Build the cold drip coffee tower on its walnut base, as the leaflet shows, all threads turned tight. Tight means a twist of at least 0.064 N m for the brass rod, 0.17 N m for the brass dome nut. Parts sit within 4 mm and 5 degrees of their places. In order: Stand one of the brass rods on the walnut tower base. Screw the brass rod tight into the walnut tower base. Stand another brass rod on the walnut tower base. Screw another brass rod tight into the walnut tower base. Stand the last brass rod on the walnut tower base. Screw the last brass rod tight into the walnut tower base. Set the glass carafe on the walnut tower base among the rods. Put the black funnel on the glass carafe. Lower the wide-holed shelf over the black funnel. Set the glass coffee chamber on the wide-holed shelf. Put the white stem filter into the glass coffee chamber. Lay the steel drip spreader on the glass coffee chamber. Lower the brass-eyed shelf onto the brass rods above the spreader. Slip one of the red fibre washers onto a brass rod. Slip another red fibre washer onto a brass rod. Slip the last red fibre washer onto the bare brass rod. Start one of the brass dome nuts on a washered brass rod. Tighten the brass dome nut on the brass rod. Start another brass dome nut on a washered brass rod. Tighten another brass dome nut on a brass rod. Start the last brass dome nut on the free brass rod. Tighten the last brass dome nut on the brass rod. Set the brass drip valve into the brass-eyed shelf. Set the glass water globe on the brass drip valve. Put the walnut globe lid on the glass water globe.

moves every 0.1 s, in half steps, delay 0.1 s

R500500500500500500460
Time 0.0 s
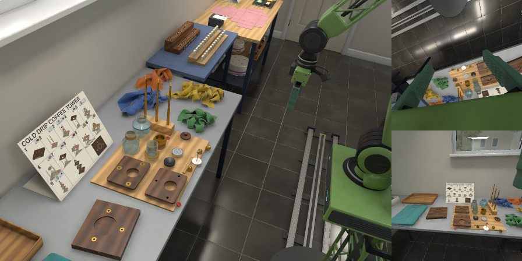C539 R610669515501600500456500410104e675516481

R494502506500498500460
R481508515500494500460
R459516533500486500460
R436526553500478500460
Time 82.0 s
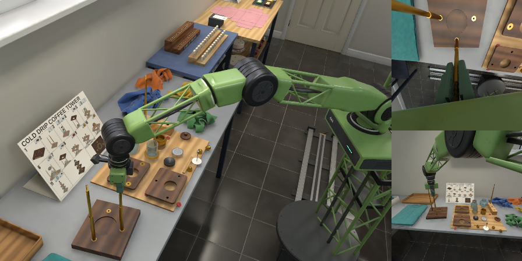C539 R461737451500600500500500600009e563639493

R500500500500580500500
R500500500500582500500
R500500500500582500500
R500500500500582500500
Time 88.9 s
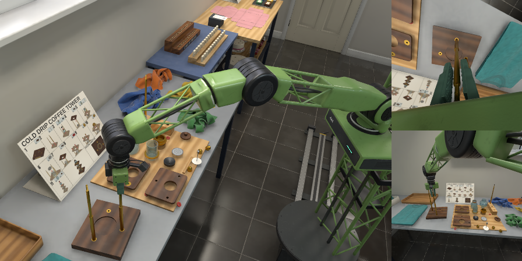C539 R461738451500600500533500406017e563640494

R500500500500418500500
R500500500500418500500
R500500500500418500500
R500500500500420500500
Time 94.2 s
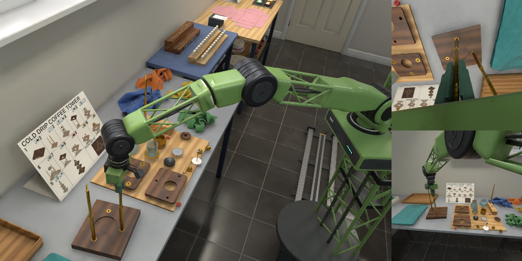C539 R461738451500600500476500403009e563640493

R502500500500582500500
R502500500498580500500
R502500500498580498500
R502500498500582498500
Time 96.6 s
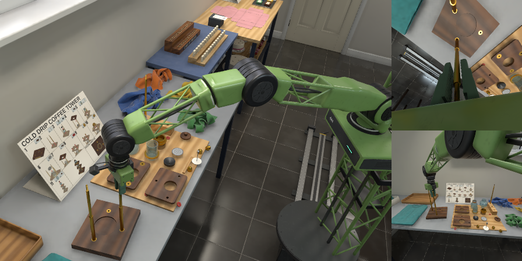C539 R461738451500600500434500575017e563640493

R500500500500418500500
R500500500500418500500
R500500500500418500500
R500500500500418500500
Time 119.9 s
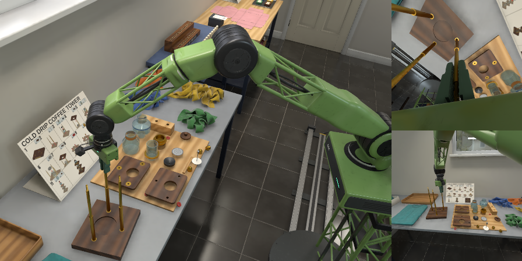C539 R444737472500600500436500577009e541610483

R500500500500548500500
hold
hold
hold
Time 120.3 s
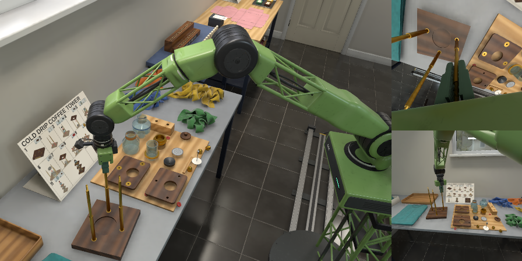C539 R444737472500600500467500594009e541610483

R500502500500500500510
R500502500500500500508
hold
hold
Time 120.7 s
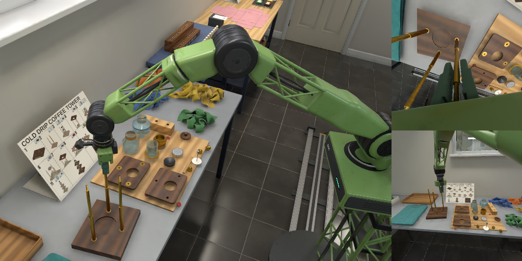C539 R444737472500600500467500594016e541610483

R500500500500482500500
R500500500500450500500
R500500500500426500500
R500500500500418500500
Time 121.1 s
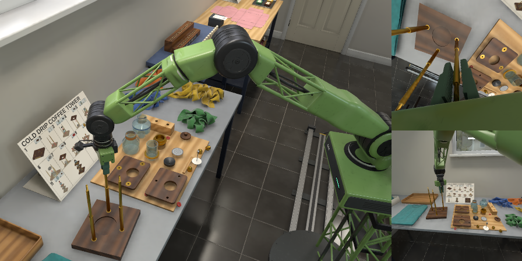C539 R444737472500600500457500590017e541610483

R500500500500418500500
R500500500500420500500
R500500500500420500500
R500500500500418500500
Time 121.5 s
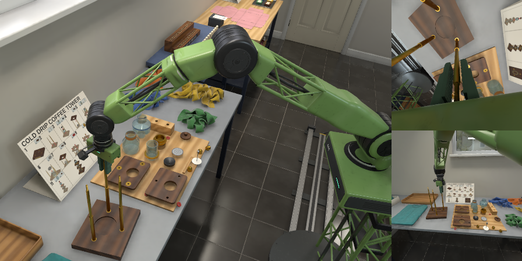C539 R444737472500600500410500543017e541610483

R500500500500418500500
R500500500500418500500
R500500500500418500500
R500500500500420500500
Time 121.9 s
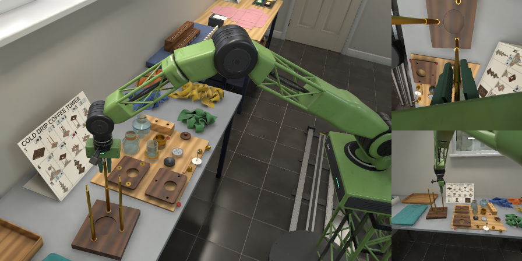C539 R444737472500600500401500483017e541610483

R500500500500420500500
R500500500500418500500
R500500500500418500500
R500500500500420500500
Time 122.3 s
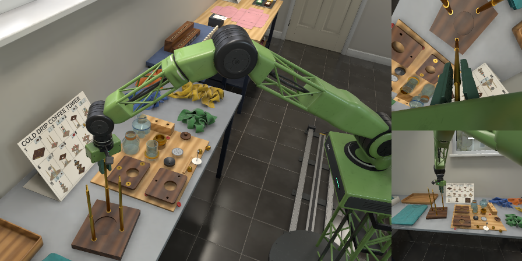C539 R444737472500600500429500429017e541610483

R500500500500420500500
R500500500500418500500
R500500500500418500500
R500500500500418500500
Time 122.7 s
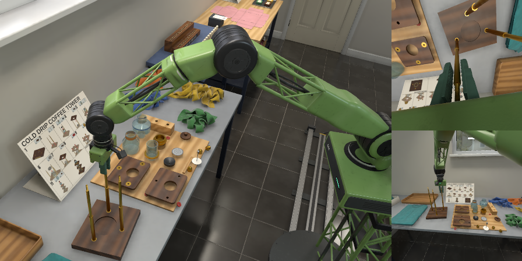C539 R444737472500600500483500401017e541610483

R500500500500418500500
R500500498500420500500
R500500498500420500500
R500500500500418500500
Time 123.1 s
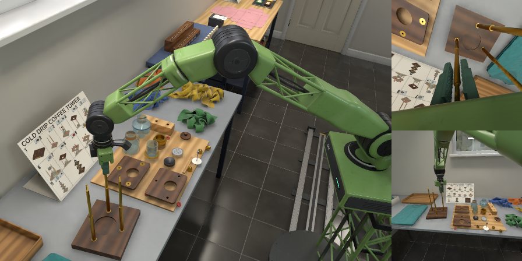C539 R444737472500600500543500410017e541610483

R500500502500418500500
R500500500500418500500
R500500500500420500500
R500500500500420500500
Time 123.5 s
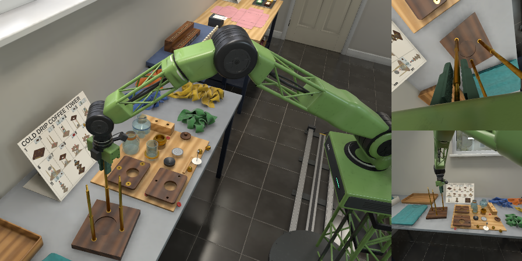C539 R444737472500600500587500451017e540611483

R500500500500418500500
R500500500500418500500
R500500500500418502500
R500500500500420502500
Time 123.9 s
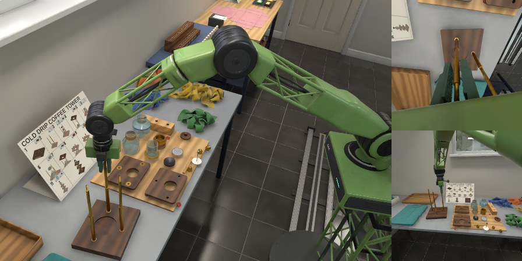C539 R444737472500600500600500503017e540611483

R500500500500420500500
R500500500500418500500
R500500500500418500500
R500498500500418500500
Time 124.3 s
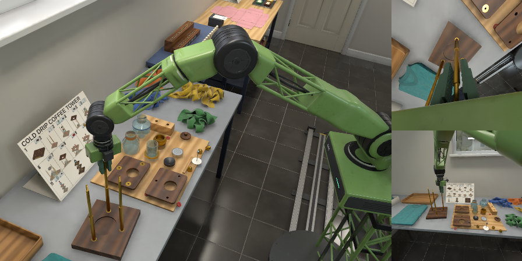C539 R444737472500600500580500560017e541610483

R498500500500420500500
R500502500500420500500
R500500500500436500500
R500500500500470500500
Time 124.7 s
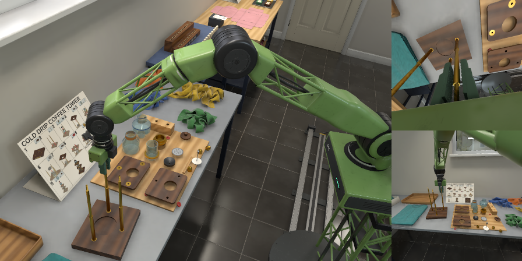C539 R444737472500600500531500595017e541610483

hold
R500500500500500500500
R500500500500500500483
hold
